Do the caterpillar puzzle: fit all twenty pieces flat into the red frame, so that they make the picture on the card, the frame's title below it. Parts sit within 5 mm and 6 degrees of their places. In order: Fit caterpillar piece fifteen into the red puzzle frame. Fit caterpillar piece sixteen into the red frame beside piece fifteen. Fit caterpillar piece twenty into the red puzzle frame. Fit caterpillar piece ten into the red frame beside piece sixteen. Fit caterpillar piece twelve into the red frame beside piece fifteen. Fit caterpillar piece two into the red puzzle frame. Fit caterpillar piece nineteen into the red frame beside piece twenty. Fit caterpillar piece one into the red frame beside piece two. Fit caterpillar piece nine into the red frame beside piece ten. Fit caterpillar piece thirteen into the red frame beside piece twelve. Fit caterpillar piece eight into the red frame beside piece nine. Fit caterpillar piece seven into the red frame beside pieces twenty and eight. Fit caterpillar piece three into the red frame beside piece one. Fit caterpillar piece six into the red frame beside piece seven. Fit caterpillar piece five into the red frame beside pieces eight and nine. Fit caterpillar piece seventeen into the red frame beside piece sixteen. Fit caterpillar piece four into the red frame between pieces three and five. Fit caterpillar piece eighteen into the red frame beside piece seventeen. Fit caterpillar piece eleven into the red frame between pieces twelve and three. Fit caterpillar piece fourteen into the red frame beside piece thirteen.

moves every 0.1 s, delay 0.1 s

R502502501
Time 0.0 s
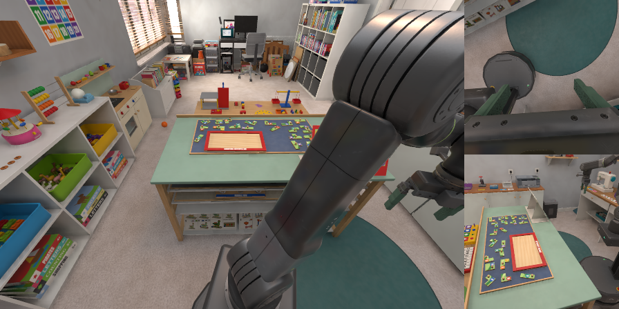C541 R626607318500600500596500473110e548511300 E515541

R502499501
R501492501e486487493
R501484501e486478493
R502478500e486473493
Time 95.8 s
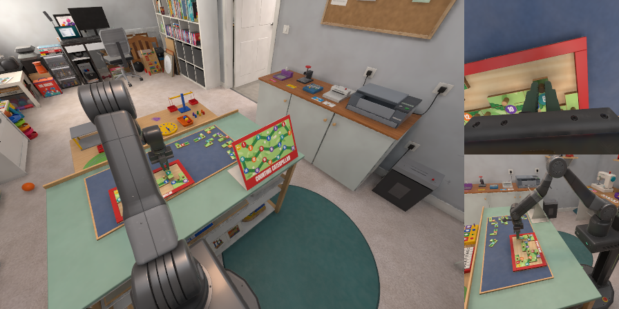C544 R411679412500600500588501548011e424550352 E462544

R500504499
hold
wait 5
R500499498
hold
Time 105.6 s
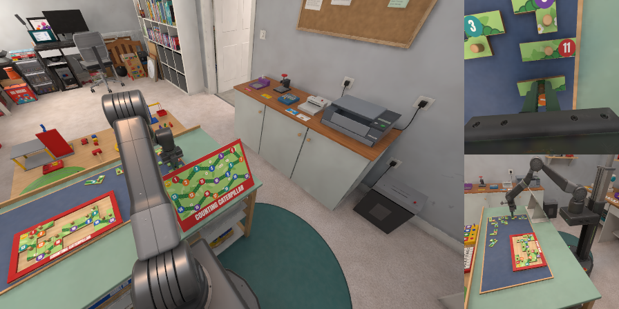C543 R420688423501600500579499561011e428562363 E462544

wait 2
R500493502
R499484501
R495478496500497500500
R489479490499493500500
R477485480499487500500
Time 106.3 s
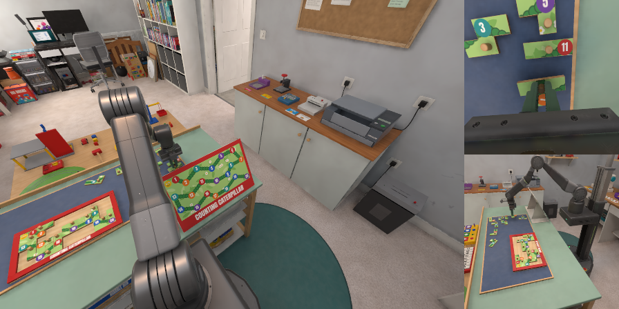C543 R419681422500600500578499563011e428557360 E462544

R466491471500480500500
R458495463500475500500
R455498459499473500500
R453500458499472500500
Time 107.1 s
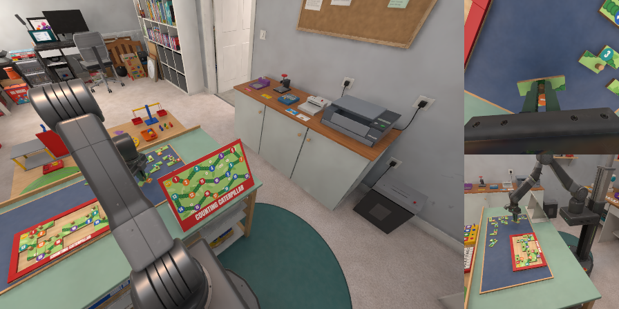C543 R385675392500600500519499598011e410546340 E462544

R452502458499472500500
R452504458499471501500
R454504459500472501500
R460505464500476501500
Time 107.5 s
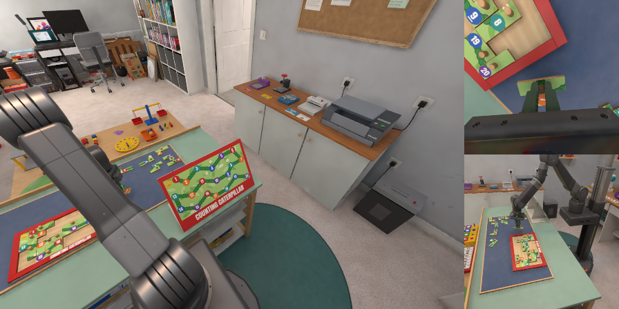C543 R362676370500600500471500596011e396547325 E462544

R467506471499480500500
R477509481499486500500
R486512489500492501500
R494514496500497501500
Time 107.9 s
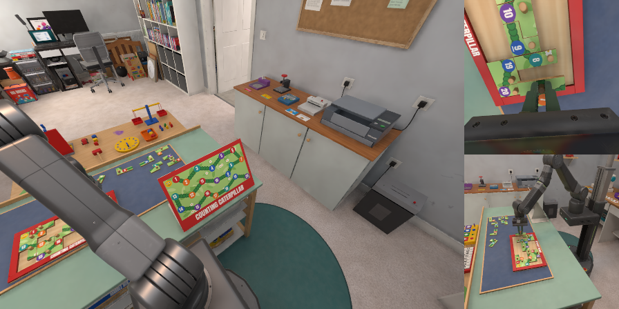C543 R350678360501600500448500586011e391549319 E462544

R499514499
R500511501
R500506501
R500503501
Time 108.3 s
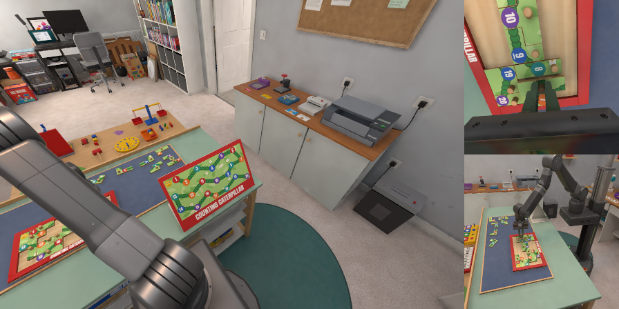C543 R348683358500600500446500584011e388552319 E462544

hold
hold
R501503501
R501505501
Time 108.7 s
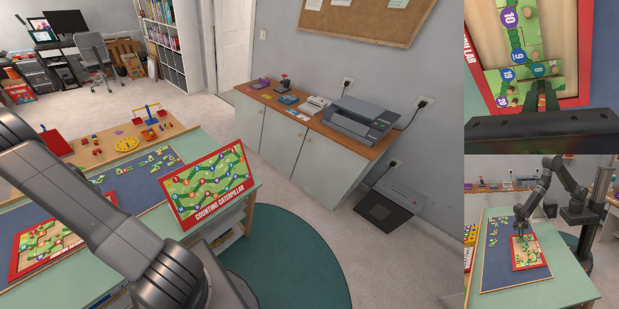C543 R348683358500600500446500584011e388552319 E462544

R501507501
R500507501
R500507501
R500506501
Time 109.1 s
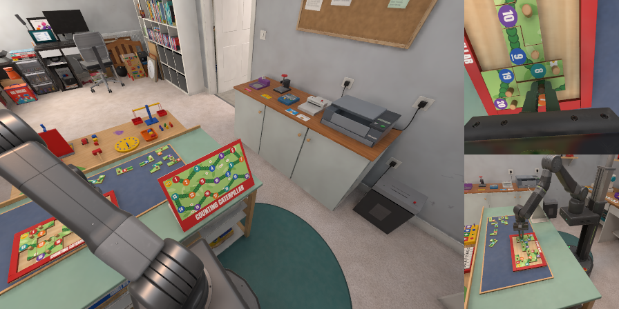C543 R348685358500600500446500584011e387553320 E462544

hold
hold
R500502501500499500510
R500502501500499500509
hold
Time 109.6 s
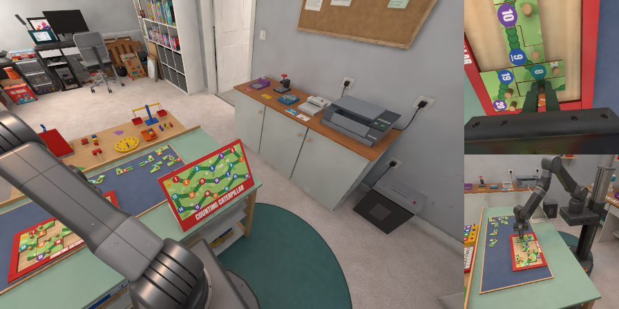C543 R348686358500600500446500584011e387554320 E462544

hold
hold
hold
R500497501
R500489501
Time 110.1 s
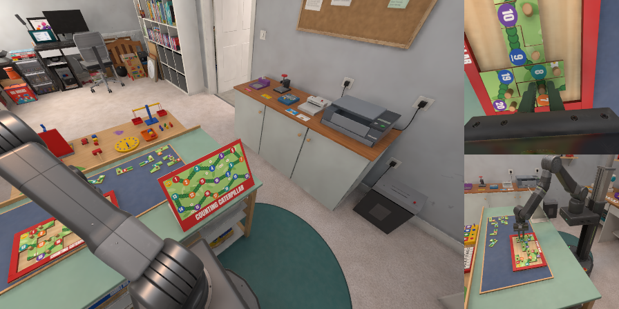C543 R348686358500600500445500584020e387554320 E462544

R503483505500500500506
R506481510500498500500
R512484520499495500500
R520490532499492500500
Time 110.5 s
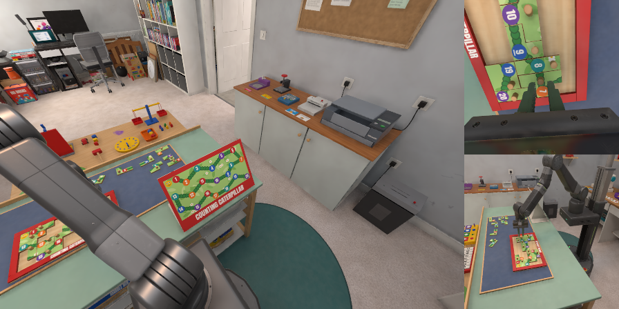C543 R349679360500600501445499583020e390550320 E462544

R527495544500489500500
R532497550500487500500
R534499553500487500500
R534501554500487500500
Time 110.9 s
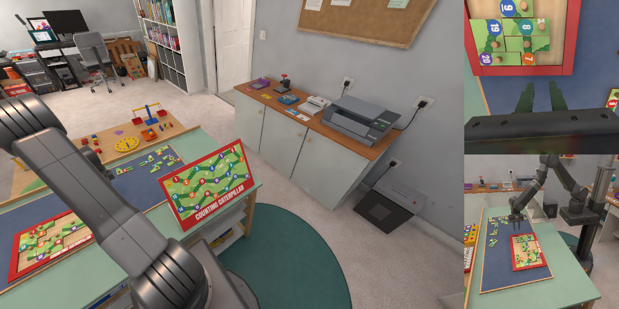C543 R362676379499600500431500572026e400549333 E462544

R534502553500486499500
R534503553500486499500
R534504554500486500500
R534505554500486500500
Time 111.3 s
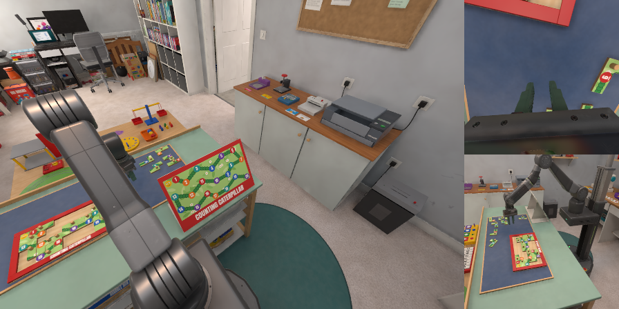C543 R375676398500600499419500558026e406553342 E462544

R531506549501488500500
R527507542501490500500
R520510532500492500500
R513513521500495500500
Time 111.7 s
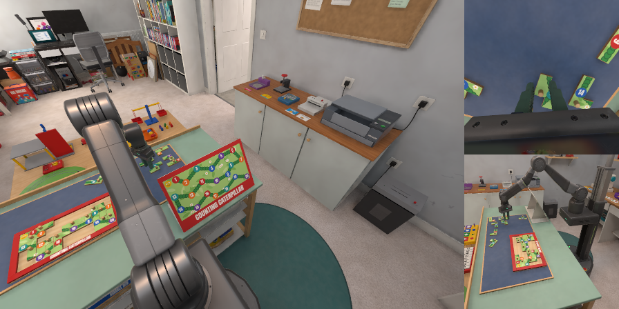C543 R388677419500600500410500543026e413560354 E462544

R506512511500497500500
R502507505
hold
hold
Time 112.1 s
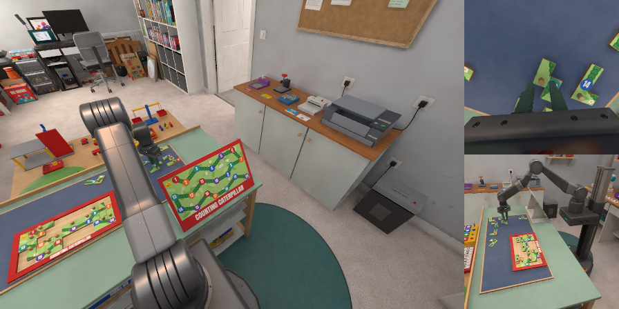C543 R392681424500600499407500538026e415565358 E462544

hold
R500506501
R500510501
R500513501
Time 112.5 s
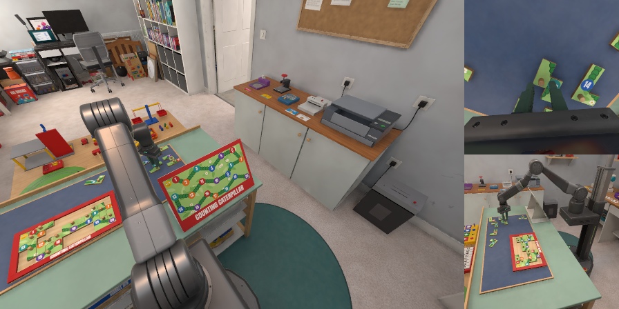C543 R392683424500600499407500538026e414566359 E462544

R500514501
R500513501
R500509501
R500505501
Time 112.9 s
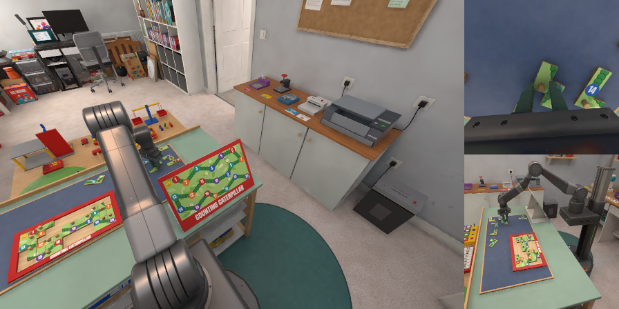C543 R392687424500600499407500538026e414569360 E462544

hold
R501502501500500500475
hold
hold
hold
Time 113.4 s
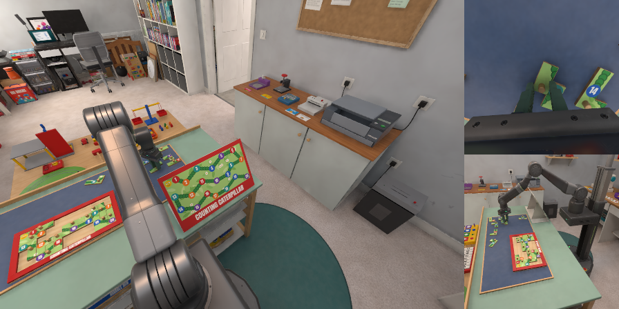C543 R392687424500600500407500538026e414569360 E462544

hold
hold
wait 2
R500493501
R499483501
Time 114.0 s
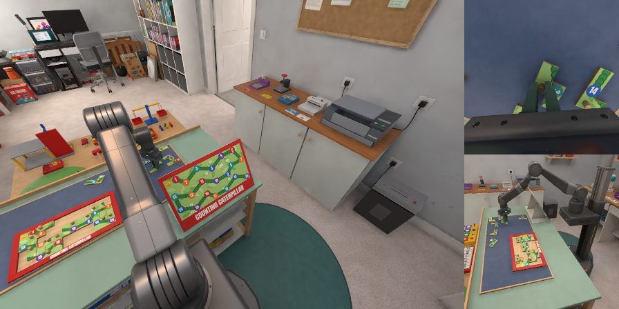C543 R392687424500600500407500538011e414569360 E462544

R495478497
R489480490
R480485479500501499500
R471490470
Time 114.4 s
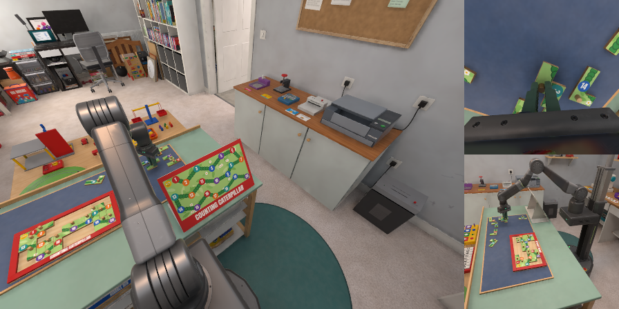C543 R389679422500600500407500538011e414563356 E462544

R463495462
R460498458499501501500
R459500457
R458500457499501500500
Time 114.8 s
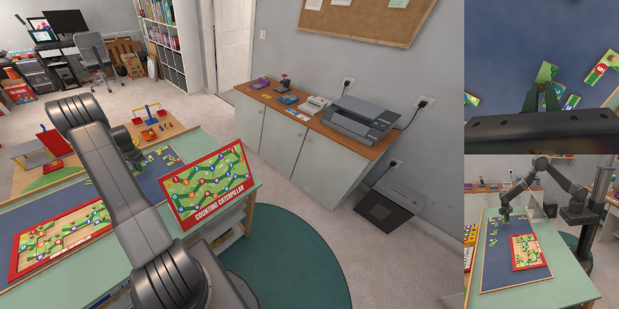C543 R375675406500600500408500539011e406556346 E462544

R458501457500501500500
R458501457500501500500
R459501456499501500500
R458501456499501500500
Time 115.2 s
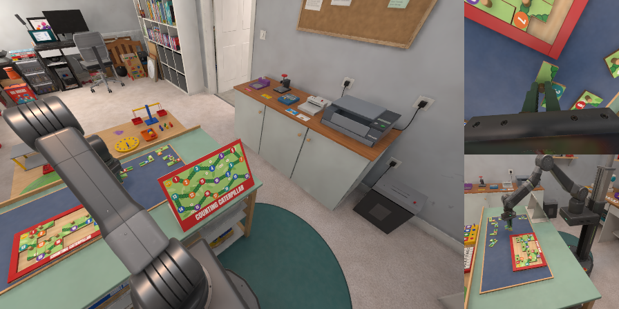C543 R357675387500600500409500541011e397554334 E462544

R458502457500501501500
R458502457500501501500
R458502456499501501500
R458503456499501500500
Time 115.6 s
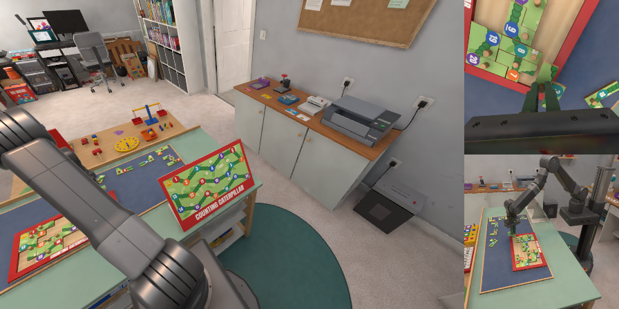C543 R339675368500600500409500542011e388555322 E462544

R459504457499501500500
R460504458
R464504463500501501500
R471506470
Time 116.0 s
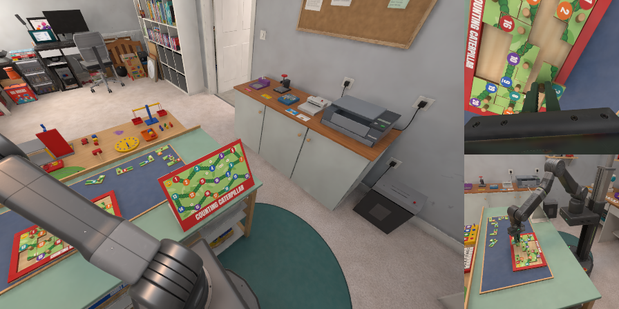C543 R319676347500600499410500543011e378560308 E462544

R481509480
R488511489499501500500
R495514496
R498514500
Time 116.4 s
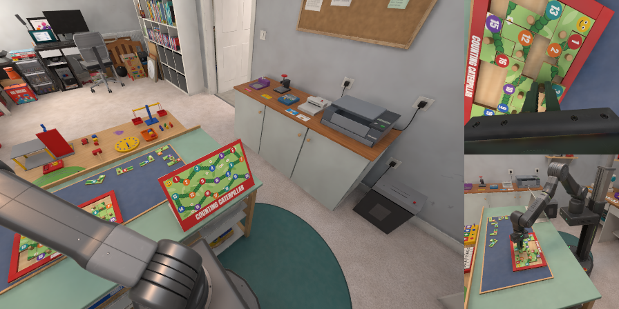C543 R311679339500600499411501545011e374564305 E462544

R500511501
R500507501
hold
hold
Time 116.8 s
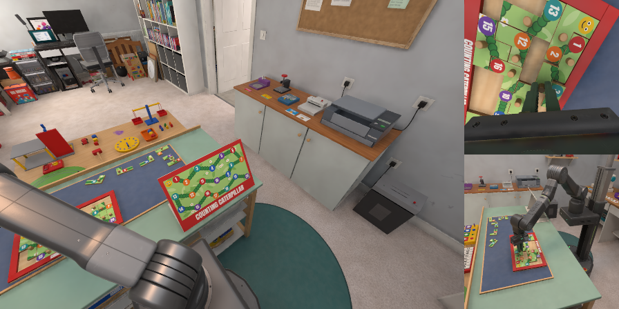C543 R311683339500600499411500545011e373566305 E462544

hold
hold
hold
R501501501
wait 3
R501503501
R501505501
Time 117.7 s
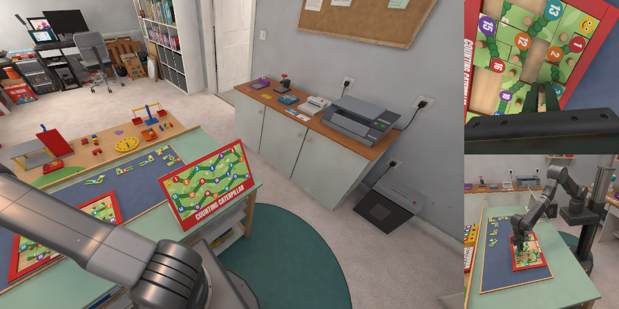C543 R311683339500600499411500545011e373566305 E462544

R500507501
R499507501
R499507501
R500506501
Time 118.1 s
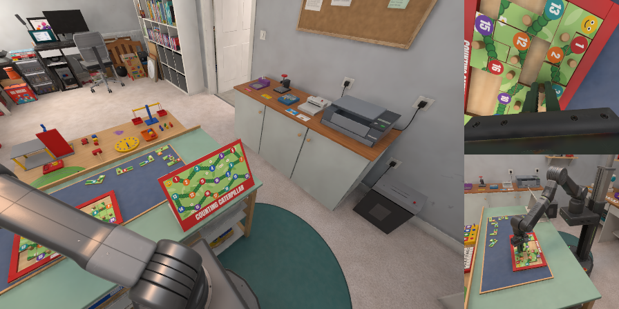C543 R311685339500600499411500545011e373567305 E462544

R500504501
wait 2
R500502501500500500510
R500502501500500500508
hold
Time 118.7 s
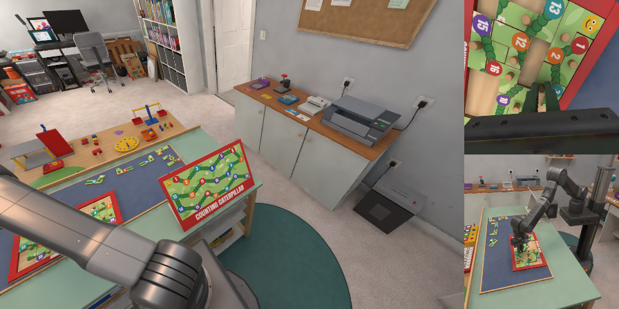C543 R311686339500600499411500545013e372568305 E462544

hold
R500496502
R500488502
R502482505500500501506
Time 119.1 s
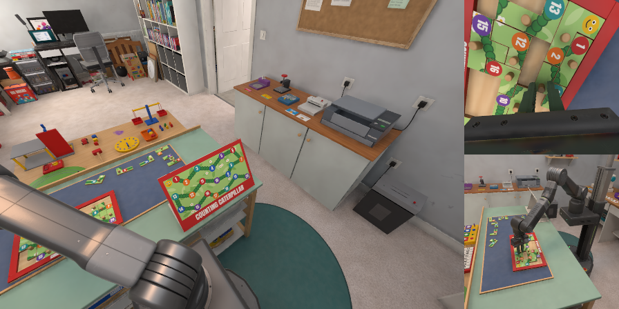C543 R311685339500600499411500545019e372568305 E462544

R505482511
R509485523500499500500
R514490538
R518494550500499500500
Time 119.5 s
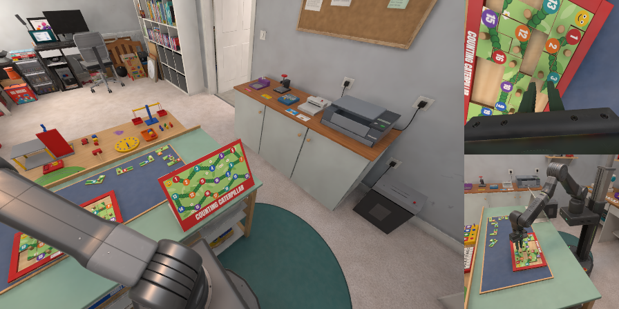C543 R313678344499600500410500544020e376563307 E462544

R522497558500498500500
R524499561
R524500562500498500500
R524502562
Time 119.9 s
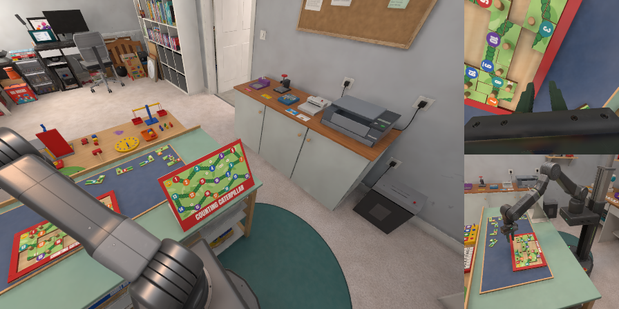C543 R322675367499600500409500542025e381564320 E462544

R524503562500498499500
R524504562
R524505562501499500500
R522506557501499500500
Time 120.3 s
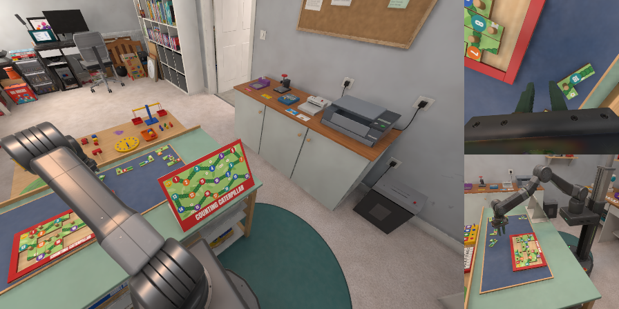C543 R332676393500600499408500540025e386571335 E462544

R518507549500498500500
R513510536
R509513524
R505512513
